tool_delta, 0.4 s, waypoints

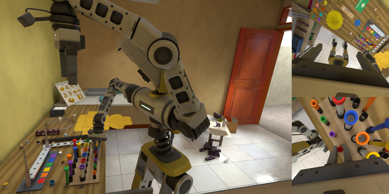R -276 631 897, -3 94 -35, -100 0 8, 18. L -213 81 456, 0 100 0, -56 0 83, 110. Base. Camera 693, 2 27 96, 100 -7 0

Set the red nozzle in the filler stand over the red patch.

R545520428500500500494 L500500500 B500500500
